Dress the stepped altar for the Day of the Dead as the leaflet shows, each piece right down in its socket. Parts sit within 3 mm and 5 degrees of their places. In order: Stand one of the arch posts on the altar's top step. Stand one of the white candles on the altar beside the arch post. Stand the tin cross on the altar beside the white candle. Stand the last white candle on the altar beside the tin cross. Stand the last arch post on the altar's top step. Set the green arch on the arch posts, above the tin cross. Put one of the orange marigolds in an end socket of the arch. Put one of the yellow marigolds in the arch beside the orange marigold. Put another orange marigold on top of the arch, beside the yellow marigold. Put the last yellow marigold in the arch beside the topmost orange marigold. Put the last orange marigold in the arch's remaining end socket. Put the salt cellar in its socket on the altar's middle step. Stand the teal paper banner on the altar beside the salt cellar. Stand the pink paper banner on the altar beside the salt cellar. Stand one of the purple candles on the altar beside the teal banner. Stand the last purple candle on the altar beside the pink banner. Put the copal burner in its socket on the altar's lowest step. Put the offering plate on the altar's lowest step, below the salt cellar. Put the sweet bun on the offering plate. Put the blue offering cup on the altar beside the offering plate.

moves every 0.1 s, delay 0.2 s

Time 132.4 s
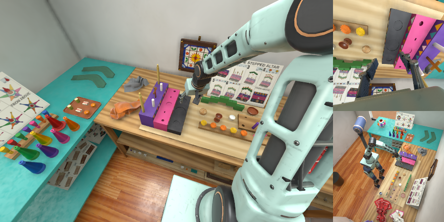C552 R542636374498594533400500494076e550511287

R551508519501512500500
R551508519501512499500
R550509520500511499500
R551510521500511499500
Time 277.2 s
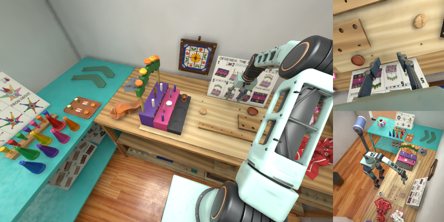C552 R615652390506598517406500534060e581540308

R552508491503514498500
R553510490502513498500
R549512492502510499500
R545515494501505499500
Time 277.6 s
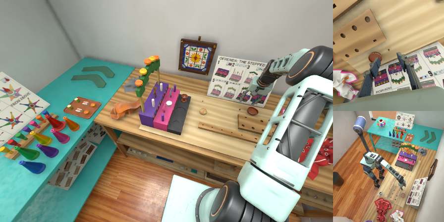C552 R637655386512598518416500554060e588546307

R534517496501502499500
R519518500
R508515502
R502511503
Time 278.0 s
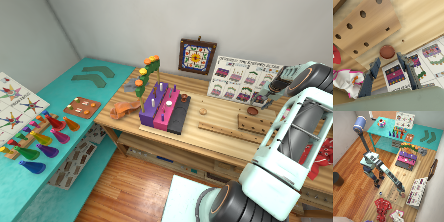C552 R652664384513597519419500559060e595557307

R501506502
R500502501
hold
hold
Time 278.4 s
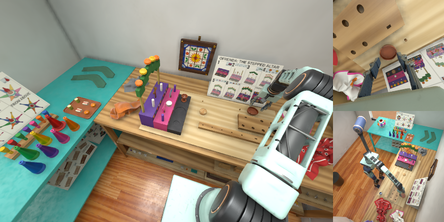C552 R653666385514597519419500558060e596560308

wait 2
R500505500500500500528
R501511501
R502518503
R503521504
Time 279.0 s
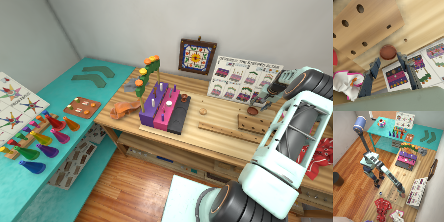C552 R653668385514597519419500558073e596561309

R503519504
R502515503
R501510502
R501507501
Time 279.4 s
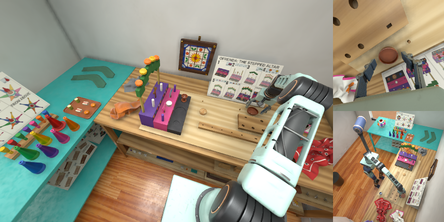C552 R654675386514597519419500558088e597569310

R501503501
hold
hold
hold
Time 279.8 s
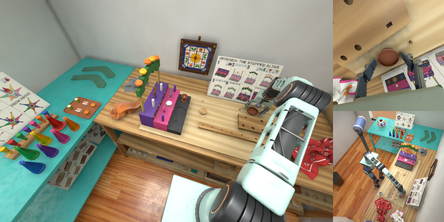C552 R654678387514597519419500558088e597571311

hold
hold
hold
R500500500500500500479
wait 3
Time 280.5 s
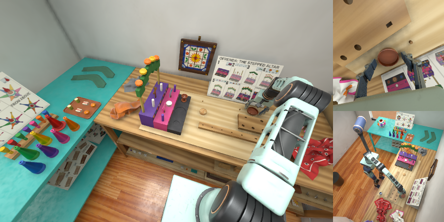C552 R654678387514597519419500558071e597571311

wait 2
R500497500500500500493
R500492500500500500504
R495483500500499500500
R486473499500498500500
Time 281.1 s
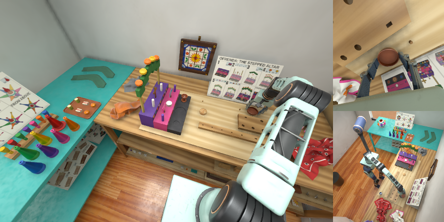C552 R654677387514597519419500558071e597570311

R474469499500495500500e491462492
R462471499499490500500
R454476498499486500500
R450481498499484501500
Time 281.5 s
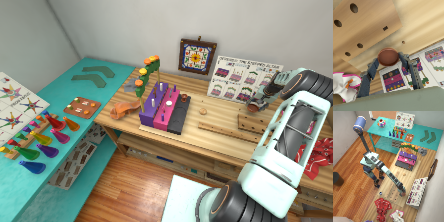C552 R643665387513597521414501551071e593554308

R450484498499483501500
R451487498500482501500
R451489498500482501500
R453490498499482501500
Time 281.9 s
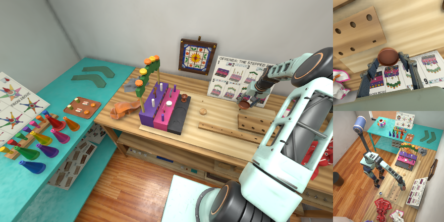C552 R624658386508597523405501531071e586540303

R454492498499482501500
R455493498500482500500
R456493498500482500500
R456494498499482501500
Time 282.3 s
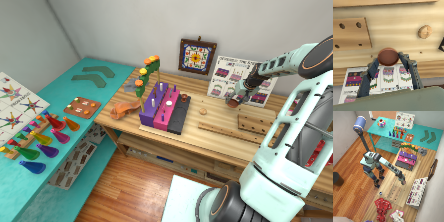C552 R601654385501597524400501501071e582533300

R456496499499482501500
R455496499500482501500
R454497498500482500500
R454498497499482500500
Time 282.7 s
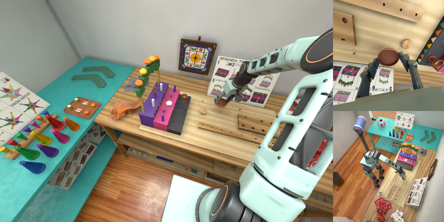C552 R582651384494597523404501474071e578530299

R452499498499482501500
R450500498500482501500
R449501497500483500500
R447503497500483500500
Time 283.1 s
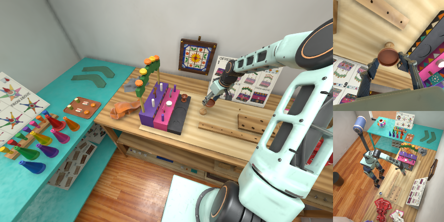C552 R564651383489597520413500451071e574528301

R447506498500484501500
R449509497500486501500
R451514497500489501500e486510515
R457521498500494500500e484512517
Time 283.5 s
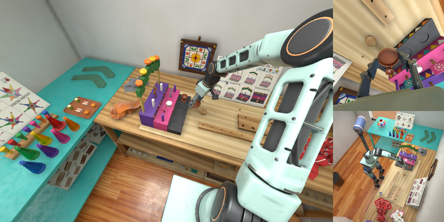C552 R538653382484597517429500429071e567530305

R470524499
R486522499
R496516500
R500511500500500501500
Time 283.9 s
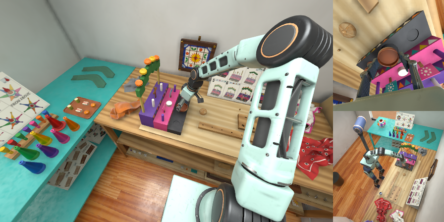C552 R525662382483597515433500425071e561534312

R500506500
hold
hold
R500500500
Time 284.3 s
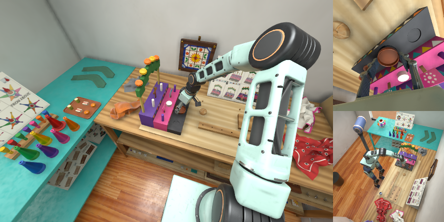C552 R525666382482597515433500425071e562537314

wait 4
R501501500
R501502500
R501503500
R500504500
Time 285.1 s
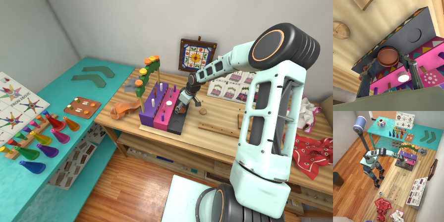C552 R525667382482597515433500425071e562537314

R500505500
R500506500
R500505500
hold
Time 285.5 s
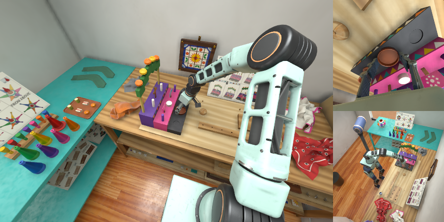C552 R525669382482597515433500425071e562538315

R500501500
hold
hold
R500501500500500500517
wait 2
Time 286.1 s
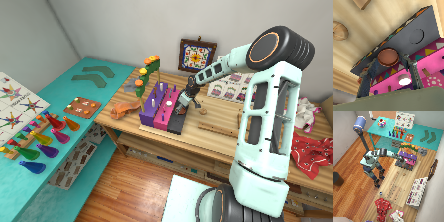C552 R525669382482597516433500425071e561538315

hold
hold
hold
R501497499
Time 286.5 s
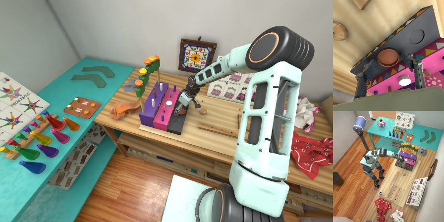C552 R525670382482597516433500425088e561538315

R501492498
R503485498
R505478497
R514476498499501499500
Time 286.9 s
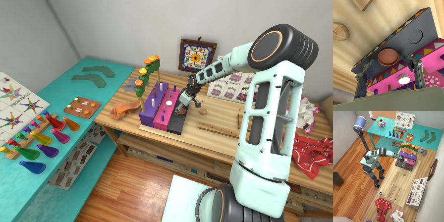C552 R525666381482597516433500426088e562536313

R527478501497502497500
R538484505495503495500
R546489507493503493500
R550495508492504492500
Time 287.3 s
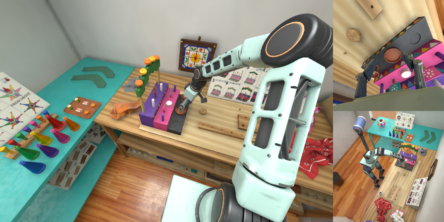C552 R536657381487598513431500427088e565532309

R551499509493505493500
R547504509494504494500
R541509507495502495500
R529514505497502496500
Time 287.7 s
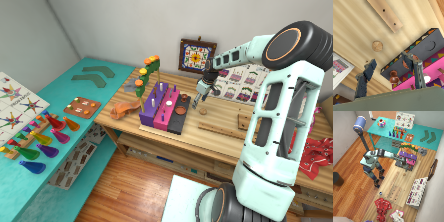C552 R558656385497600502427499432088e568537311

R515516503
R504514501
R500510500
R499506500
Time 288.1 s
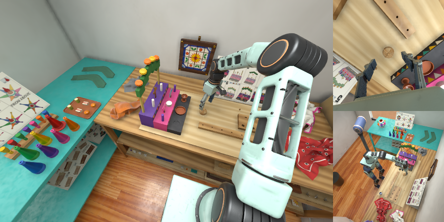C552 R566662386500600499426500433088e570542315

hold
R500501500
hold
hold
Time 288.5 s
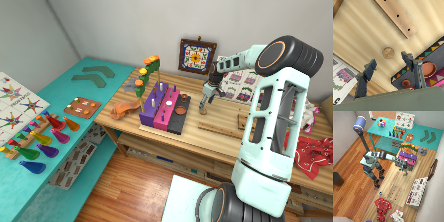C552 R566664386501600500426500433088e570543315

hold
R500505500500500500480
R500510500
R500517500
R500522500
R500521500
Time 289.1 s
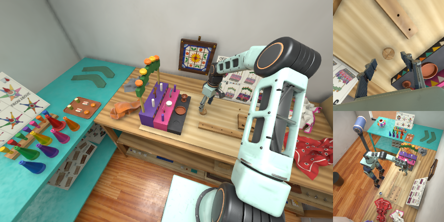C552 R566667386500600500426500433073e570546317

R500516500
R500510500
R500507500
R500504501
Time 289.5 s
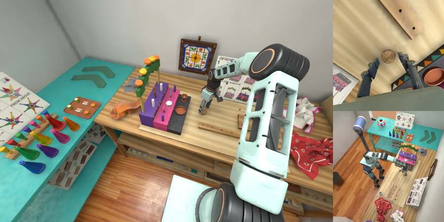C552 R566675386501600499426500433068e570550319

hold
hold
hold
hold
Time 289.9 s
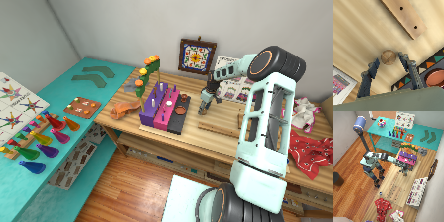C552 R566676386501600500426500433068e570551319

hold
hold
R500500500500500500477
hold
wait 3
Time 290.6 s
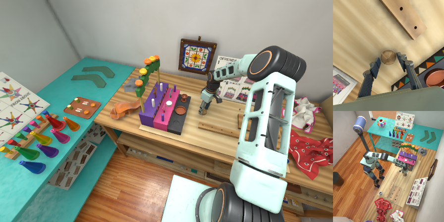C552 R566676386501600500426500433048e570550319

hold
R500497500500500500496
R500492500
R495485499
R487478498
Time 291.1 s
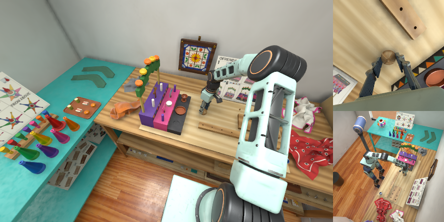C552 R566675386501600500426500433048e570549319

R476474497
R465473497500501500500
R458475496500502500500
R454479496499502500500
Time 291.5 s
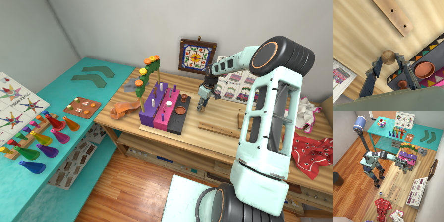C552 R554663385501600500425501434048e564541316

R453483495499502500500e479489498
R453486495499502500500e480492498
R456492495
R462500496
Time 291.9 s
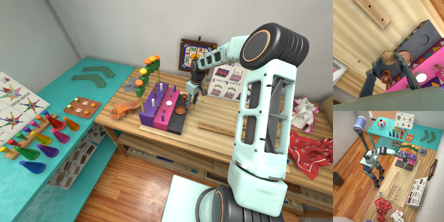C552 R533656383501600500423500436048e554536315

R475507497
R489512499500501501500
R498513500
R500510500
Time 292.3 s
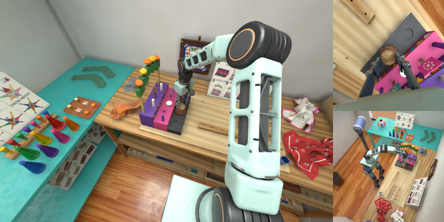C552 R524659382501600499422500437048e548537317

R500505500
R500502500
hold
hold
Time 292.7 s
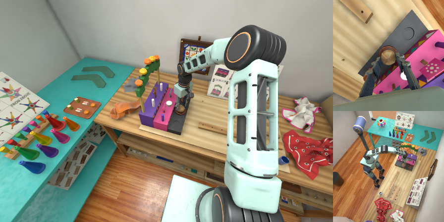C552 R524661382500600499422500437048e549538318

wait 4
R500501500
R500502500
R500504500
R500505500
R500505500
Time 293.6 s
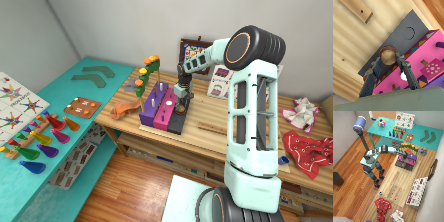C552 R524662382500600499422500437048e548539318

R500506500
R500508500
R500509500
R500505500
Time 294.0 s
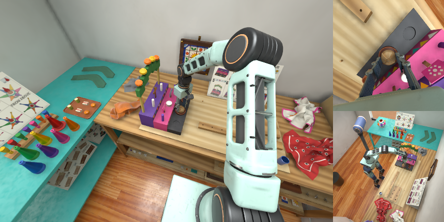C552 R524665382500600499422500437048e548541319

R500502500501499500500
hold
R500501500500500500500
hold
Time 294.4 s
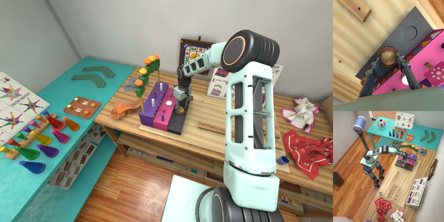C552 R524667383500600500423500436048e548541319

hold
R500501500500500500520
hold
hold
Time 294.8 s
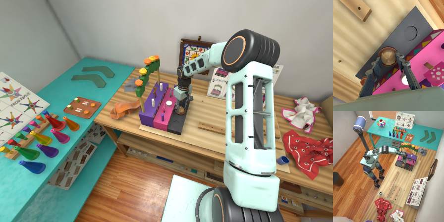C552 R524667382500600500423500436048e548541319

hold
hold
hold
R500497500
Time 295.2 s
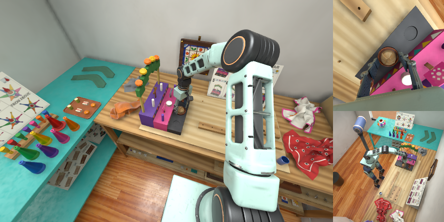C552 R524667382500600500423500436068e548541319

R500491500
R501483499
R503473498
R511469493500502500500
R523470486500505500500
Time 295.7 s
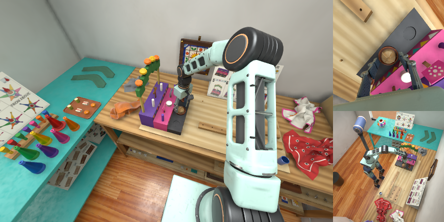C552 R525660382500600500423500436068e549537316

R535475479499508500500
R541481475499511500500
R544486474499514500500
R544489474499516500500
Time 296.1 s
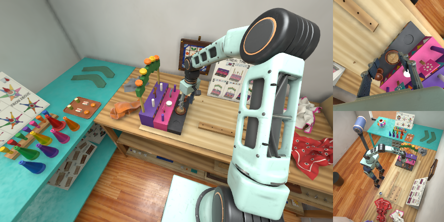C552 R538648373501600500416501446068e555525305

R545491473499518500500
R544493473500518500500
R542495474500518500500
R541496475499518500500
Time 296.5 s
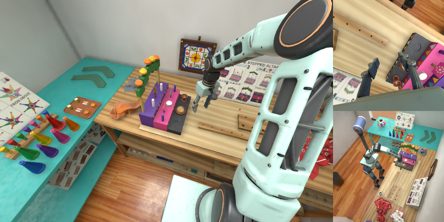C552 R557644362500600500405500469068e560518295

R540496476499518500500
R540497476499518499500
R539498476499518499500
R538498477499517500500
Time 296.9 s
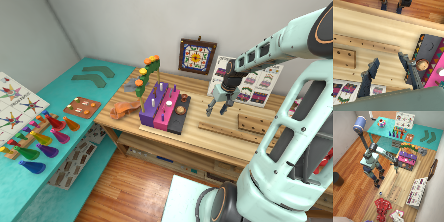C552 R573643352500600500400500493068e564514287

R538499477500517500500
R538499477500518499500
R537500478499518500500
R537501477499518500500
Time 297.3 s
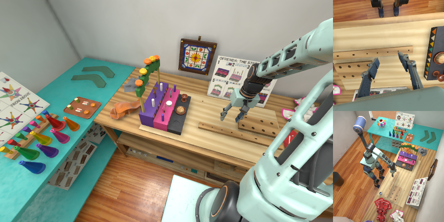C552 R590642342500600500402500520068e567512281

R539502476500518500500
R540502476500518499500
R541502476500518499500e516503492
R541503475500518500500
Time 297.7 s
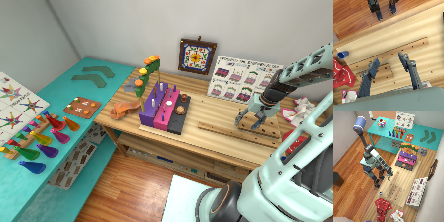C552 R609643330500600500413500549068e572512278

R542504474500517500500
R544506473499517499500
R545507473499517499500
R545508473500516500500
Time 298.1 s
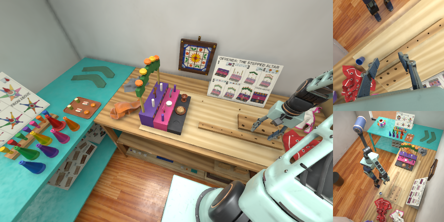C552 R627644319500600499429500570068e580515275

R545511472500514500500
R543513473500513499500
R541518475500509499500
R536523479500504499500
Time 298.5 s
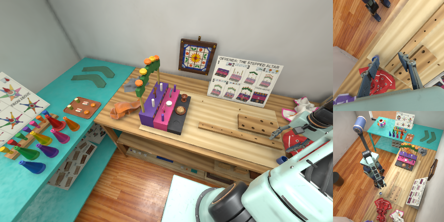C552 R647649307499600499447500585068e591521274

R525524485
R512522492
R503517498
R501511500
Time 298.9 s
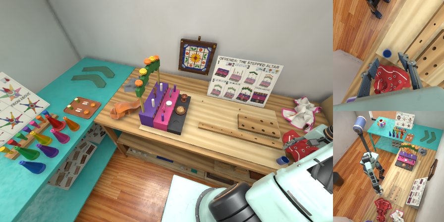C552 R657658300499600499450500587068e600529273

R500506500
hold
hold
R500500501
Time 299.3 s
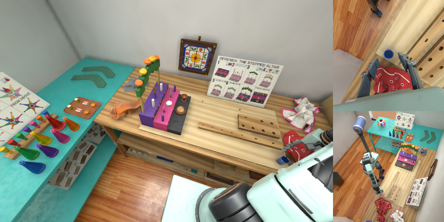C552 R658662300500600499450501586068e602531274

hold
hold
hold
R499505500500500500490
